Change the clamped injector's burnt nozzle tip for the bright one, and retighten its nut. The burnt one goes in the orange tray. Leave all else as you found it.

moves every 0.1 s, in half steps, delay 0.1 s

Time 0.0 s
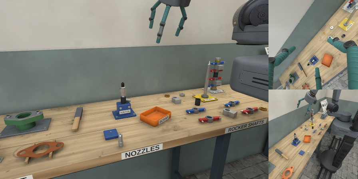C519 R530500436486587548598505521128e593416381

hold
B500505500
B500518500
B501533500
B501541500
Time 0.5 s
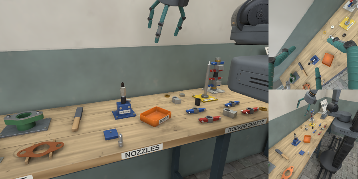C519 R527499435485587548598505521128e590416380

B500537500
B501523500
hold
hold
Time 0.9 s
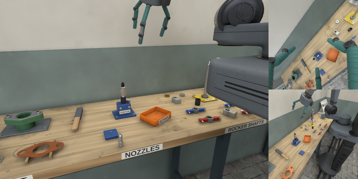C519 R512500430486587548598504521128e575416376

hold
hold
hold
hold
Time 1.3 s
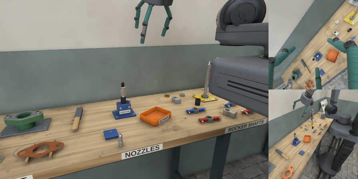C519 R513500430486587548598505521128e576416376

hold
hold
hold
hold
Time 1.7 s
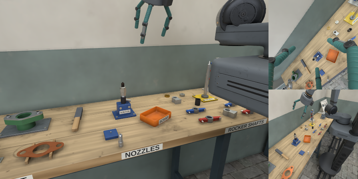C519 R514500430486587548598505521128e576416376

R496500498494524514460
R490498496488550531460
R485496493485568539460
R483496491482576545460
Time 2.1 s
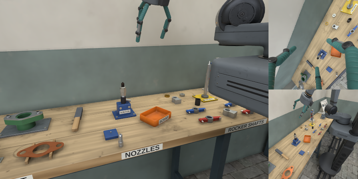C519 R512499430484587547598520496120e576416375

R483498491479580548460
R485496493478582546460
R485496493478582546460
R482498493478582543460
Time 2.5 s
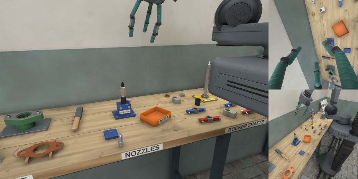C519 R508498428481588544564545438085e574416373

R483498491478582543464
R483496491476582545500
R483496491475582543500
R485496493474582542500
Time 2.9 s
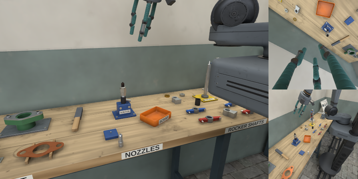C519 R505498426478588541499542409049e572416370

R485498493474584542500
R482496493474584542500
R483496491472582540500
R483496491471582539500
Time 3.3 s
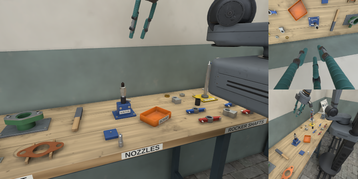C519 R501497424474589538435513426045e569416367

R483496494471582539500
R482496493468584539500
R483496491468584539500
R485496493468582536500
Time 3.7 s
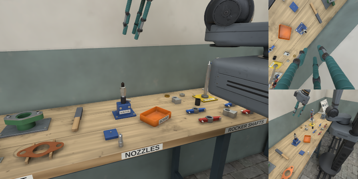C519 R497496423471589535405477480045e565416363

R485496493468582536500
R483498491467584535500
R483498491465584533500
R483496491465582533500
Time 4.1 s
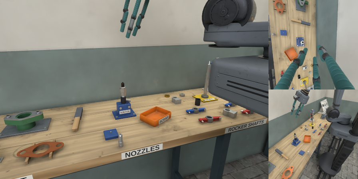C519 R494496421468589532423456546045e561416360

R483496494465582533500
R485496493464584532500
R483496491463582530500
R483496491464578529500
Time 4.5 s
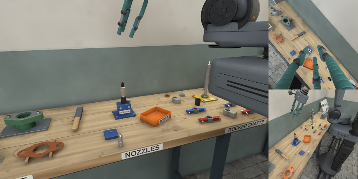C519 R490495419464589529479462590045e557416357

R489498494473562523500
R492498497481542515500
R496500498490520507500
hold
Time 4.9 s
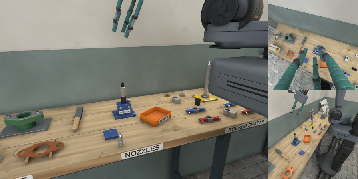C519 R488494418462588527523480595045e554416355

R500500500500500500500
hold
hold
R500506500e500506497
R500518500e499518499
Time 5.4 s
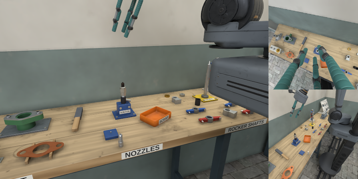C519 R488494418462588527524481595045e554416355

R500530500e500530500
R500540500e500538500
R500548500e500542500
R500552500e499542501
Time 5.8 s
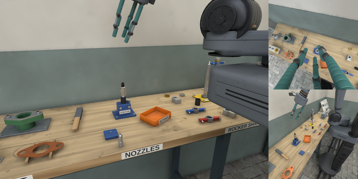C519 R488501418462588527523481595045e554422355

R500548500e500542500
R500542500e500542500
R500538500e501542499
R500540500e500542500
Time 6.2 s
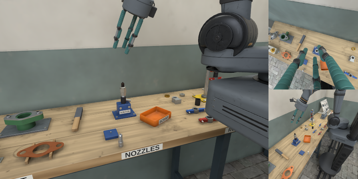C519 R488511418462588527523481595045e554431355

R500542500e500542500
R500542500e500542500
R500540500e500542500
R500542500e500542500
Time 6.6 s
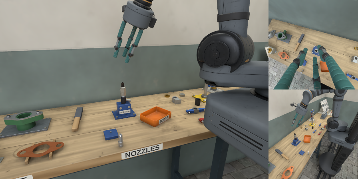C519 R488520418462588527523481595045e554440355

R500542500e500542500
R500542500e500542500
R500540500e500540500
R500538500e500540500
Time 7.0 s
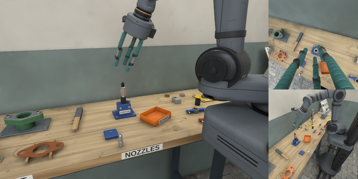C519 R488530418462588527523481595045e554450355

R500534500e501540499
R500526500e503538497
R500512500e503522497
hold
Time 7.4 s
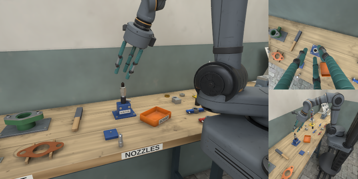C519 R488537418462588527523481595045e554458355

hold
hold
hold
R500502500499500499500
